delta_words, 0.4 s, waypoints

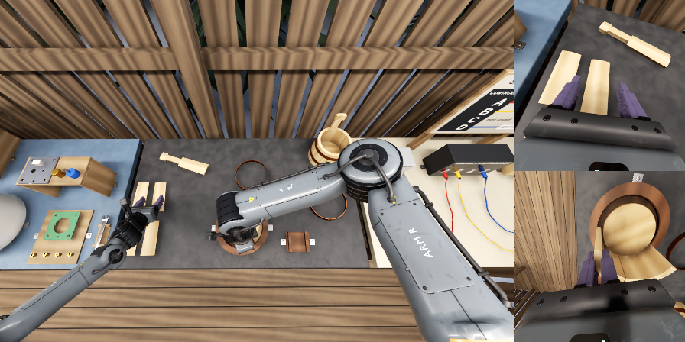R -43 736 65, 2 100 -7, -29 8 96, 13. L -445 837 238, -6 63 78, 100 0 8, 67. Base. Head 0 66. Camera 1705, 0 91 41, 100 0 0

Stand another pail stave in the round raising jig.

R right 3 down 11 away 3 ccw 3 close 13 L down 32 away 13 tipaway 0 B500500500
